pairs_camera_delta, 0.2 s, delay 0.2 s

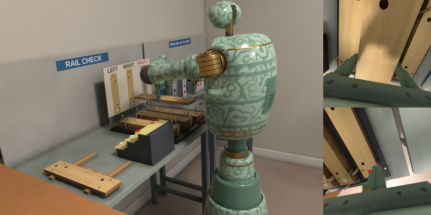R 212 -99 1879, -6 98 16, 68 -8 73, 0. L 11 -59 1690, 6 95 30, 54 -28 80, 91. Base. Camera 623, -6 -95 -29

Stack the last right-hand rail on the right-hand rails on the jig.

R: position x=-1 y=+0 z=-1 rotation rx=+0.1 ry=+0.0 rz=-0.1 grip=+1 | L: position x=-1 y=-1 z=-1 rotation rx=+0.1 ry=+0.0 rz=-0.1 grip=-10 | base forward=-4 left=-15 turn_left=-0.5
